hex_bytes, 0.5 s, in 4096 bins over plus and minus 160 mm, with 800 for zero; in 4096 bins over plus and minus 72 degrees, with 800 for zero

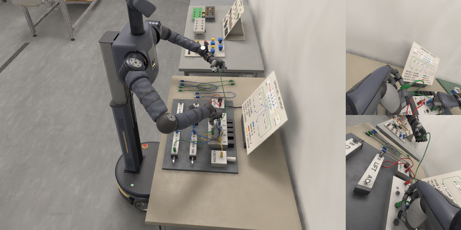R 189 1181 1271, 10 99 5, 43 -9 90, 0, tips 18 37 103, 18 58 107, 7 45 63, -10 42 56, -22 42 51. L 251 1046 1581, -8 34 -94, -100 -1 8, 2, tips 19 -34 106, 19 -57 108, 6 -45 63, -10 -43 56, -22 -42 51. Base. Camera 1250, -3 66 75, 100 4 0

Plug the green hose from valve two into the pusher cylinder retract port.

8028057F8800800800FE6800800800800800800800800800800800800800800800800800800800800800FFF800800800800800800800800800800800800800800800800800800
